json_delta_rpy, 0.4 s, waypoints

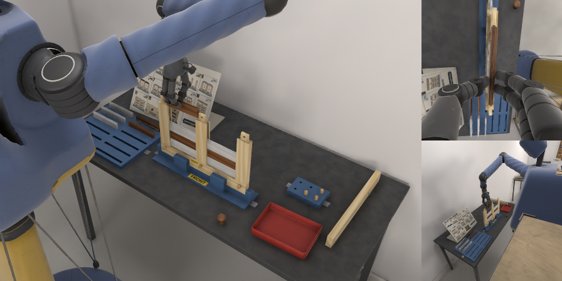R 582 -142 312, -9 -8 -99, -100 2 8, 5, tips 0 -14 176, 15 13 178, -15 13 177. Base. Camera -508 -1116 1331, 61 46 -64, 60 -80 0

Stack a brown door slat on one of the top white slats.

{"arm": {"position": {"x": 0.0, "y": -0.5, "z": -7.0}, "rotation": {"roll": 2.9, "pitch": -0.2, "yaw": 0.0}, "grip": 0.00, "thumb": {"thumb_x": 0.0, "thumb_y": 13.4, "thumb_z": -5.9}, "index": {"index_x": 0.0, "index_y": -11.5, "index_z": -4.5}, "middle": {"middle_x": 0.0, "middle_y": -10.7, "middle_z": -4.7}}}
